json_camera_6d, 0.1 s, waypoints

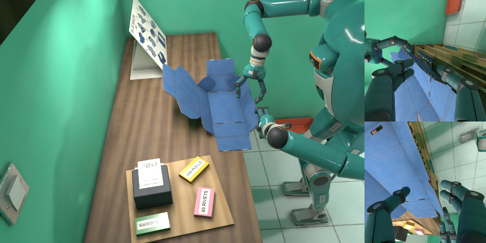R 282 -105 1340, -14 87 48, 96 23 -15, 62, tips 0 -40 145, 12 39 146, -12 39 146. L 307 -7 1241, -2 -25 97, 6 97 25, 45, tips 0 32 146, 12 -31 147, -12 -31 147. Base. Camera 907, -6 -73 -68
{"right": {"position": [0.282, -0.105, 1.340], "rotation": [0.236, -0.438, 0.868, 0.962, 0.231, -0.146], "gripper": 0.062, "thumb": [0.000, -0.040, 0.145], "index": [0.012, 0.039, 0.146], "middle": [-0.012, 0.039, 0.146]}, "left": {"position": [0.307, -0.007, 1.241], "rotation": [0.998, -0.061, 0.004, 0.057, 0.966, 0.253], "gripper": 0.045, "thumb": [0.000, 0.032, 0.146], "index": [0.012, -0.031, 0.147], "middle": [-0.012, -0.031, 0.147]}, "base": [0.000, 0.000, 0.000]}

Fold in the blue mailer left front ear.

{"right": {"position": [0.256, -0.071, 1.372], "rotation": [0.230, -0.432, 0.872, 0.960, 0.248, -0.130], "gripper": 0.062, "thumb": [0.000, -0.039, 0.145], "index": [0.012, 0.039, 0.146], "middle": [-0.012, 0.038, 0.146]}, "left": {"position": [0.307, -0.007, 1.240], "rotation": [0.998, -0.061, 0.004, 0.058, 0.966, 0.253], "gripper": 0.046, "thumb": [0.000, 0.033, 0.146], "index": [0.012, -0.031, 0.147], "middle": [-0.012, -0.031, 0.147]}, "base": [0.000, 0.000, -0.001]}
